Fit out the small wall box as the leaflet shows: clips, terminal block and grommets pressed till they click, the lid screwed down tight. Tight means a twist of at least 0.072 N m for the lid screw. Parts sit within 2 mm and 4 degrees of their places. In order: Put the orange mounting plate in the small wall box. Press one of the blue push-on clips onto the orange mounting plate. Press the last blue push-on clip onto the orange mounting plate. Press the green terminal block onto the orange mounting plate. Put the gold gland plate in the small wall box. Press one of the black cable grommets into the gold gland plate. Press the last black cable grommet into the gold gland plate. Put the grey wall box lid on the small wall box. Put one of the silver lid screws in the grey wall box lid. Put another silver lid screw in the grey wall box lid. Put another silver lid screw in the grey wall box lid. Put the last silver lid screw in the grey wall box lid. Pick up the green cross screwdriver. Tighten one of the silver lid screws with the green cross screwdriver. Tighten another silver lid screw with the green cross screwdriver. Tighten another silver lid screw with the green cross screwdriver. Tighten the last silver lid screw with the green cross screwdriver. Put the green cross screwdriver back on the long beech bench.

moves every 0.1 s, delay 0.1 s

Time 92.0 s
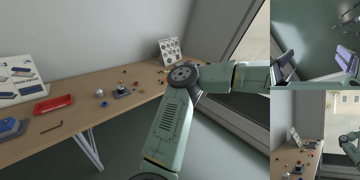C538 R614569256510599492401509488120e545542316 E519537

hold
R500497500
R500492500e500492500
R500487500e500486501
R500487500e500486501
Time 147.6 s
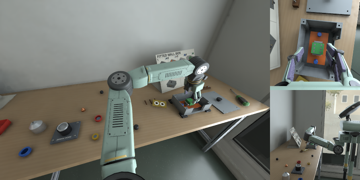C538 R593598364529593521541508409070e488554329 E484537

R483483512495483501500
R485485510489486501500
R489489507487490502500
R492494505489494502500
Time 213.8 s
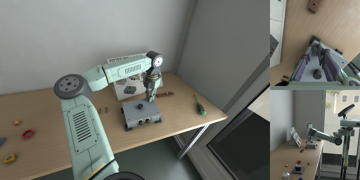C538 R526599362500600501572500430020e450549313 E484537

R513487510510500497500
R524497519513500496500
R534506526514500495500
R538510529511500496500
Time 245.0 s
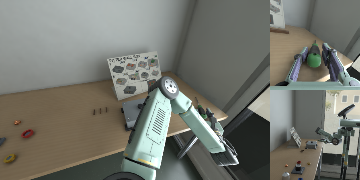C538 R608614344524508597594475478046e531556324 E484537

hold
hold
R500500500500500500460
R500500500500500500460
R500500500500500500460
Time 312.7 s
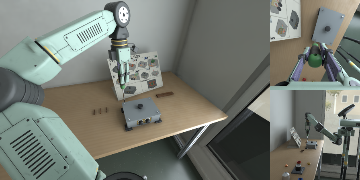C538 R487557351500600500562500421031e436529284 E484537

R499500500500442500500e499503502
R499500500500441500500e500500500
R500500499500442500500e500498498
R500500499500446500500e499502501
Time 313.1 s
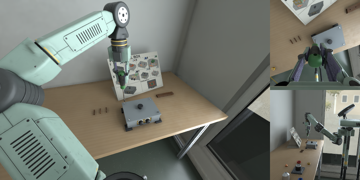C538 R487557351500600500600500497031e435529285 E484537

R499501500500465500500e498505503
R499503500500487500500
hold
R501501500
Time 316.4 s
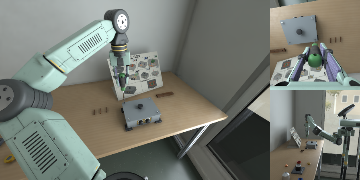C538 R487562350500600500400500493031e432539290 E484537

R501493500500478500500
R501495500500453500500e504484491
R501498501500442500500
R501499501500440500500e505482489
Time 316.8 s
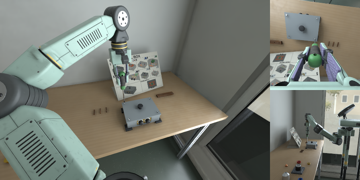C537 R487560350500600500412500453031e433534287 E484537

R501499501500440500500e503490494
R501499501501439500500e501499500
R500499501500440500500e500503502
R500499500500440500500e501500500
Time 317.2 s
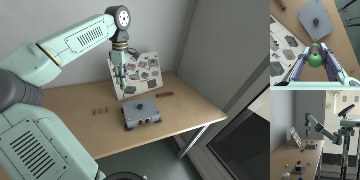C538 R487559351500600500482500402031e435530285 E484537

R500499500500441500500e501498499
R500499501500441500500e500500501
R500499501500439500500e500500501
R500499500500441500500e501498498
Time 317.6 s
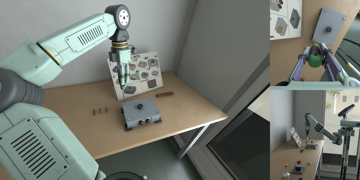C538 R487559351500600500565500424031e435530285 E484537

R500499500500440500500e500499499
R499499500500440500500e499503502
R499499500500439500500e499501500
R500499500500440500500e500499499
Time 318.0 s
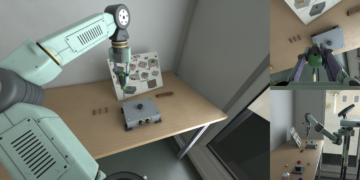C538 R487559351500600500600500503031e435529285 E484537

R500499499500440500500e501497498
R500499499500440500500e500498498
R500499499500440500500e500500500
R500500499500442500500e499503502
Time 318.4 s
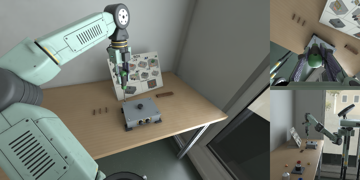C538 R487558351500600500559500581031e435529284 E484537

R500500499500448500500e500501500
R500500500500457500500e500499499
R500499500500473500500
hold
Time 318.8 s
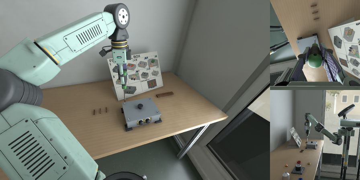C538 R487558351500600500493500600031e435529284 E484537

R500500500
hold
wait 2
R499504500
R497507500
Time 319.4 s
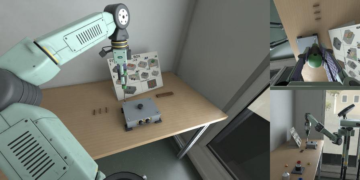C538 R487558351500600500490500599031e435529284 E484537

R497509500
R499509500500502500500
R500506500500516500500e495512506
R499503500500533500500e495518512
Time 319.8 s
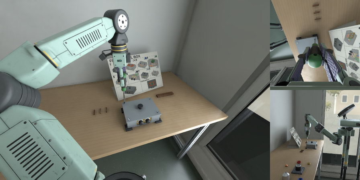C537 R486562351500600500493500600031e434530284 E484537

R499503501499548500500
R500503501499556500500
R500503501500559500500e499513509
R500503501500561500500e499507505
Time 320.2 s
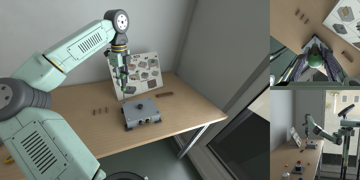C537 R486562351500600500561500579031e432538289 E484537

R500503501500560500500e500504503
R501503501499562500500e500499499
R501503501499560500500e500502502
R501503500500560500500e499503502
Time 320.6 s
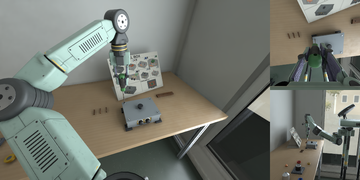C537 R487562351500600500600500502031e432539290 E484537

R501503500500562500500e500499499
R501503500500562500500e500502501
R501503500500561500500e500502501
R501503500500561500500e500499499
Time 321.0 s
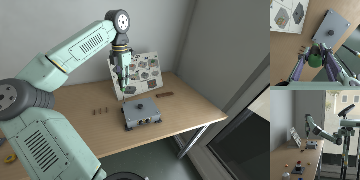C537 R487562351499600500563501423031e432539291 E484537

R500503500500560500500e499503501
R500503500500561500500e498502500
R500503500500560500500e499500499
R500503500500561500500e498501498
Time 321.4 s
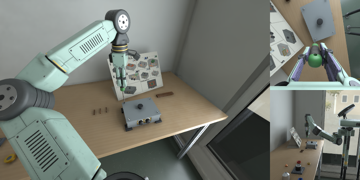C537 R487562351500600500480500402031e432540291 E484537

R500503500500560500500e499500498
R500503500500562500500e498503500
R500503499500561500500e498504500
R500502500500556500500e499498496
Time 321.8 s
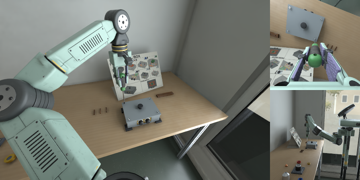C537 R487562351500600500411500455031e432539290 E484537

R500498500500536499500e500493495
R500493500500509499500
R501493500500478500500
R500496500500454500500e504485491
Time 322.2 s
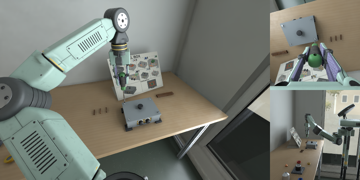C538 R487560350500600500401500490031e432537289 E484537

R500498500500443500500e504483488
R500498500500441500500e503487491
R500498499500442500500e502492494
R500499500501442500500e501497498
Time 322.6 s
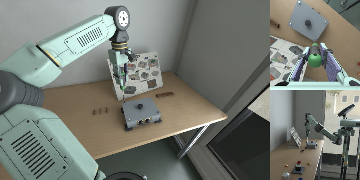C537 R487560351500600500441500419031e434531285 E484537

R500499500500441500500e500501501
R500498500500441500500e501499500
R500498500500442500500e501497498
R500498499500442500500e500500500
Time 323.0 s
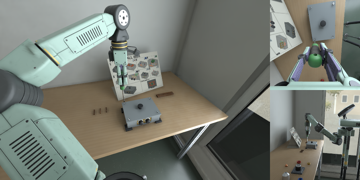C538 R487559350499600500525500403031e435530284 E484537

R499499499500442500500e499501500
R499500500500442500500e500498498
R499499500500441500500e500499499
R499499500500445500500e499501500
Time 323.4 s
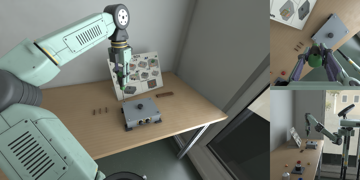C538 R487559350500600500590500457031e435529284 E484537

R500500500500457500500e499503501
R500500500500473500500
R500500499500487500500
hold
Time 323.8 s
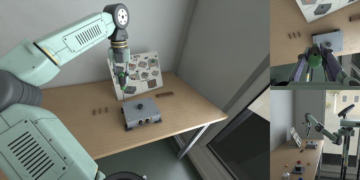C538 R487558350500600500599500511031e435529284 E484537

R500500500
hold
hold
hold
R500503502
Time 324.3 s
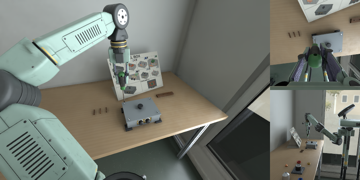C538 R487558350500600500599500512031e435529283 E484537

R499507504
R499510503
R500509501500501500500
R500505501500508500500
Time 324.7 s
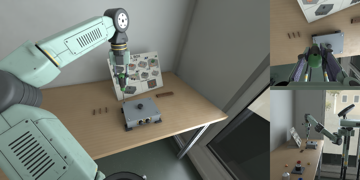C538 R486561351500600500599500512031e434530284 E484537

R500503501500518500500
R500503501500535500500
R501503500500551500500
R501503500500558500500
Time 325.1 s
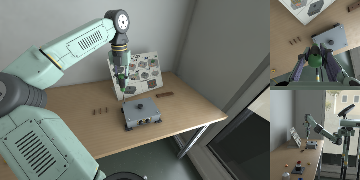C537 R487562351500600500596500474031e433533287 E484537

R500503500500558500500e497514508
R500503500500559499500e498506502
R500503500500560500500e498504501
R500503500500560500500e499500499
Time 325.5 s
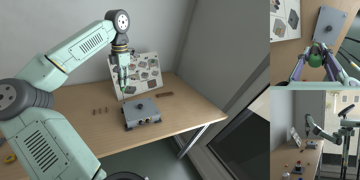C537 R487562351500600500542500409031e432539290 E484537

R500503500500560500500e499501500
R500503500500560500500e499503500
R500503500500559500500e499499498
R500503500500560500500e498502499
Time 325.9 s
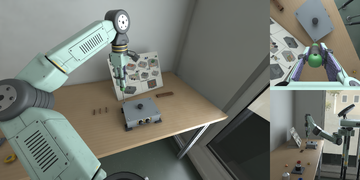C537 R487562351500600500457500410031e432539291 E484537

R500503500500560500500e498502499
R500503500500559500500e499499497
R499502500500556500500e498502499
R499498500500534500500
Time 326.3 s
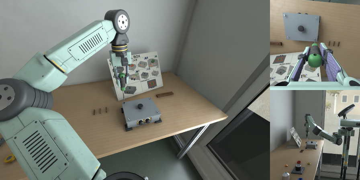C537 R487562351500600500403500475031e432539290 E484537

R500494500500509500500
R501493500500478500500
R501495500500454500500
R501498501500443500500e504482488
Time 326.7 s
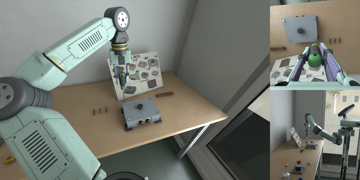C538 R487560351500600500404500471031e433538290 E484537

R501499501501441500500
R501499501501440500500e503488492
R500499501500439500500e502493496
R500499501500440499500e501497498
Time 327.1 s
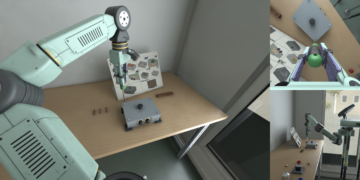C537 R487560351499600500462500407031e435530285 E484537

R500499501500440500500e500500500
R500499500500440500500e500501501
R500499500500441500500e500501501
R500499500500440500500e500501501
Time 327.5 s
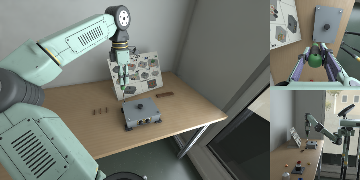C538 R487559351500600500548500413031e435530285 E484537

R500499500500440500500e500502502
R500499500500440500500e501499499
R500499500500439500500e501498499
R500499500500440500500e501497498
